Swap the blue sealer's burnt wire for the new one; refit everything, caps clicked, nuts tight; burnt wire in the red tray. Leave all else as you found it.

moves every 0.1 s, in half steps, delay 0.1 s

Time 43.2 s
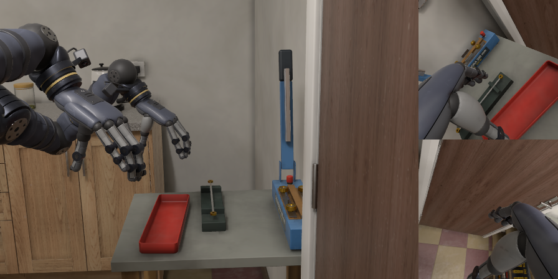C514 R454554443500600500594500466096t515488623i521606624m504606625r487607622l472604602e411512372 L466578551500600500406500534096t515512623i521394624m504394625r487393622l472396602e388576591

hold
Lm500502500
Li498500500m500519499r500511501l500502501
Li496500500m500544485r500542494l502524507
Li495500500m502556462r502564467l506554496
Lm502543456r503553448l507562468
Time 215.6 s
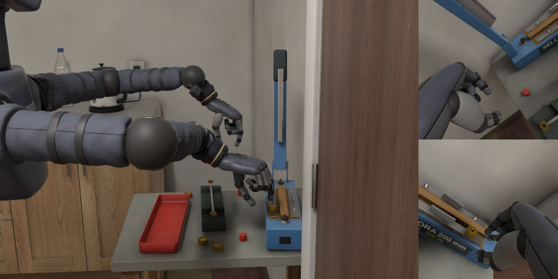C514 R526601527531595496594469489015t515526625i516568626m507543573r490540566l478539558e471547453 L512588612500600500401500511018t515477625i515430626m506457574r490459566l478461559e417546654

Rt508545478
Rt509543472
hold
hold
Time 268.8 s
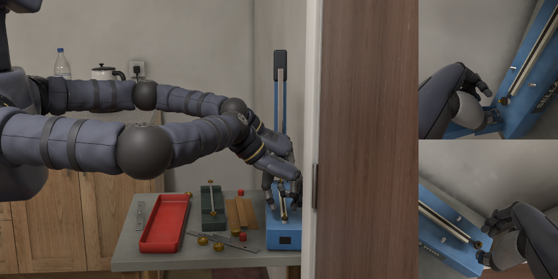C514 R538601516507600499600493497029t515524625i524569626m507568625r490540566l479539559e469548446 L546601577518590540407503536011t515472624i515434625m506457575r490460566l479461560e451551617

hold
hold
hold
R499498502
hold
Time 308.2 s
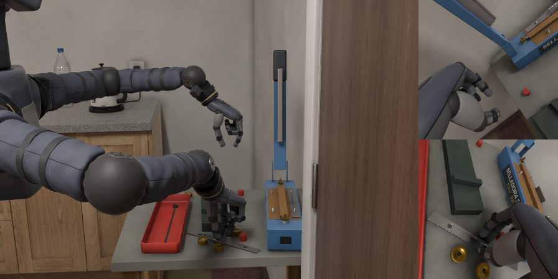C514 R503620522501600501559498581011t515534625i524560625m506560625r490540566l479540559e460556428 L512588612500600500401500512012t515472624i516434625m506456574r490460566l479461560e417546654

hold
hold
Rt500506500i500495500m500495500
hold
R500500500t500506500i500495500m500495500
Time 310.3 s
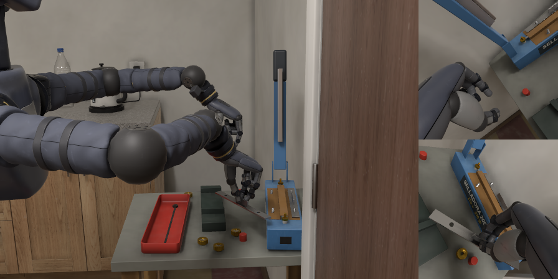C514 R517601533501600501588499547000t515540624i523555625m506555625r490541557l478541552e469548444 L512588612500600500401500512012t515472624i516434625m506456574r490460566l479461560e417546654

R574496559499568497500
R560502547498558499500
R540508532499540497500
R521514516499520497500
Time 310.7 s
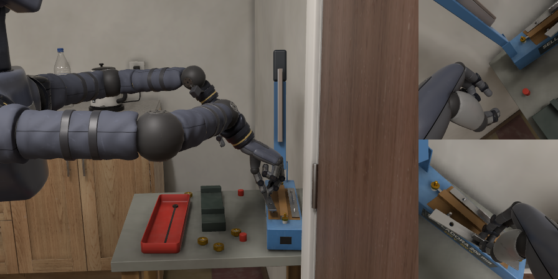C514 R532601544501600500600499503000t515540624i523555625m506555625r490542556l478542551e473547471 L512588612500600500401500512012t515472624i516434625m506456574r490460566l479461560e417546654

R507508503501508498500
hold
hold
hold
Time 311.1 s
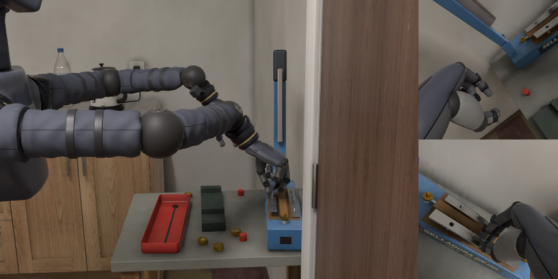C514 R536603547502600500599498489000t515540624i523555625m506555625r490542556l478542551e473548477 L512588612500600500401500512012t515472624i516434625m506456574r490460566l479461560e417546654

R503500499500498500500
R505500498
hold
hold
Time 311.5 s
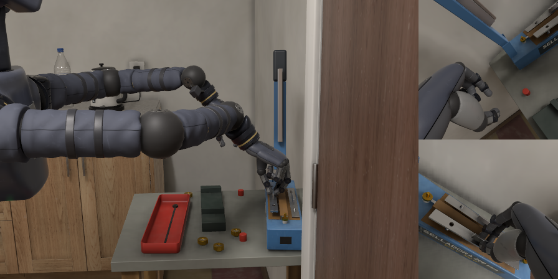C514 R536603547502600500599498490000t515540624i523555625m506555625r490542556l478542551e473549477 L512588612500600500401500512012t515472624i516434625m506456574r490460566l479461560e417546654

R498502499
R498506499
R500510500
R500510500
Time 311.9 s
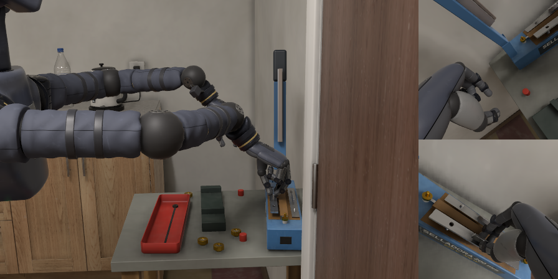C514 R536604547502600500599498490000t515540624i523555625m506555625r490542556l478542551e473549477 L512588612500600500401500512012t515472624i516434625m506456574r490460566l479461560e417546654

R500512500
R501512498
R499510497
R499512497
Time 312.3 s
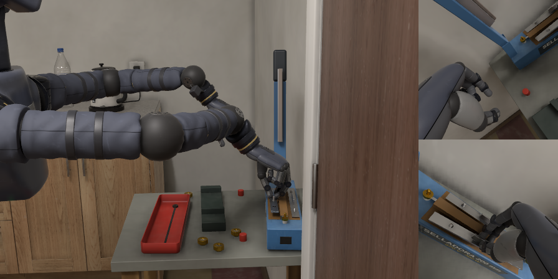C514 R536605547502600500599498490000t515540624i523554625m506555625r490542556l478542551e473550477 L512588612500600500401500512012t515472624i516434625m506456574r490460566l479461560e417546654

hold
hold
R501504498
R501494498
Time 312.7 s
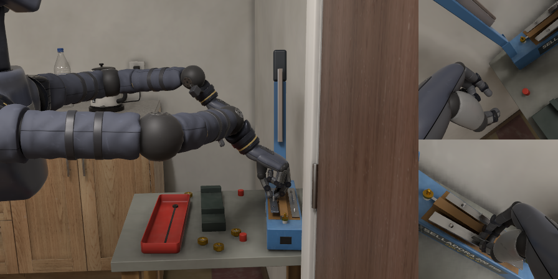C514 R536605547502600500599498490000t515540624i523554625m506555625r490542556l478542551e473550477 L512588612500600500401500512012t515472624i516434625m506456574r490460566l479461560e417546654

R501488498
R500482500t501512496m500493497r500501499
R498486499
hold
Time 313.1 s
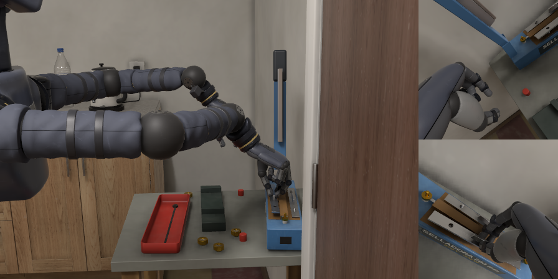C514 R537603547502600500599498490000t515540624i523555625m506555626r490542556l478542551e473549477 L512588612500600500401500512012t515472624i516434625m506456574r490460566l479461560e417546654

hold
hold
R497498501498502499500
R495498502498504499500
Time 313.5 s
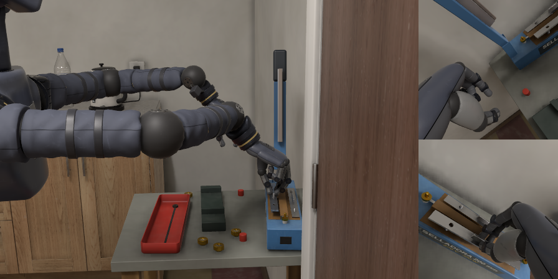C514 R537603547502600500599498490000t515540624i523554625m507554626r490543556l478542551e473548477 L512588612500600500401500512012t515472624i516434625m506456574r490460566l479461560e417546654

hold
hold
R500502500
R500506500
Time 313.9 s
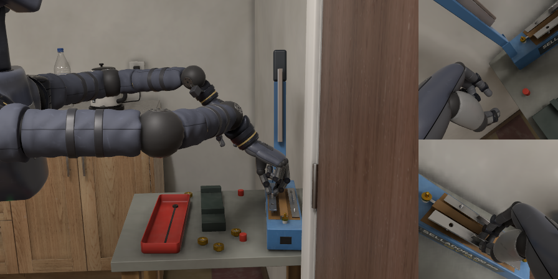C514 R536603547502600499599498488000t515540624i523554625m507554626r490543556l478542551e473548478 L512588612500600500401500512012t515472624i516434625m506456574r490460566l479461560e417546654

R498510499
R498510499
R500512500
R500512500
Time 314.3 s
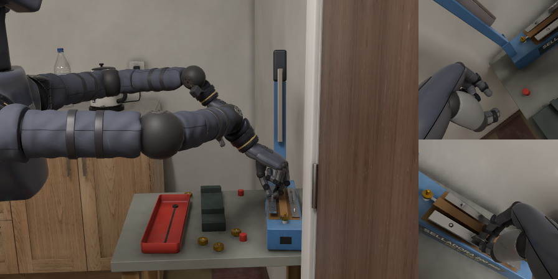C514 R536605547502600499599498488000t515540624i523554625m507554626r490543556l478542551e473549478 L512588612500600500401500512012t515472624i516434625m506456574r490460566l479461560e417546654

R498508499
R500504500
R500500500
hold
